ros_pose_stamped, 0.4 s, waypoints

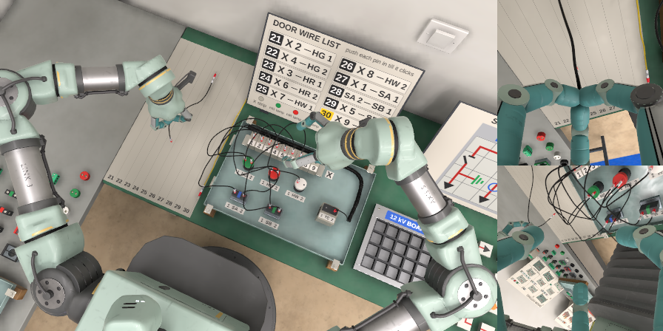R 491 -88 344, -1 55 -84, -86 -43 -27, 78, tips 0 -47 147, 41 23 147, -40 24 147. L 487 263 172, 0 0 -100, 17 -99 0, 0, tips 0 6 133, 6 -4 134, -9 -5 131. Base. Camera 191 -98 1196, 24 11 -96, 41 -91 0
right_pose: {position: {x: 0.4909, y: -0.0882, z: 0.3444}, orientation: {x: -0.832, y: 0.475, z: 0.145, w: 0.246}}
right_gripper: {position: 0.0779}
right_thumb: {thumb_x: 0.0000, thumb_y: -0.0472, thumb_z: 0.1468}
right_index: {index_x: 0.0406, index_y: 0.0232, index_z: 0.1466}
right_middle: {middle_x: -0.0404, middle_y: 0.0238, middle_z: 0.1467}
left_pose: {position: {x: 0.4872, y: 0.2631, z: 0.1716}, orientation: {x: 0.997, y: 0.083, z: -0.001, w: 0.002}}
left_gripper: {position: 0.0000}
left_thumb: {thumb_x: 0.0000, thumb_y: 0.0062, thumb_z: 0.1333}
left_index: {index_x: 0.0055, index_y: -0.0043, index_z: 0.1338}
left_middle: {middle_x: -0.0088, middle_y: -0.0053, middle_z: 0.1305}
base: {forward: 0.0000, left: 0.0000, turn_left: 0.000}

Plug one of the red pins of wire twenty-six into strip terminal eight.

right_pose: {position: {x: 0.4912, y: -0.0878, z: 0.3442}, orientation: {x: -0.832, y: 0.475, z: 0.145, w: 0.246}}
right_thumb: {thumb_x: 0.0000, thumb_y: -0.0465, thumb_z: 0.1463}
right_index: {index_x: 0.0410, index_y: 0.0231, index_z: 0.1467}
right_middle: {middle_x: -0.0396, middle_y: 0.0231, middle_z: 0.1465}
left_pose: {position: {x: 0.4871, y: 0.2630, z: 0.1715}, orientation: {x: 0.997, y: 0.083, z: -0.003, w: 0.002}}
left_thumb: {thumb_x: 0.0000, thumb_y: 0.0025, thumb_z: 0.1311}
left_index: {index_x: -0.0004, index_y: 0.0008, index_z: 0.1290}
left_middle: {middle_x: -0.0078, middle_y: -0.0047, middle_z: 0.1300}
base: {forward: 0.0000, left: 0.0001, turn_left: 0.000}
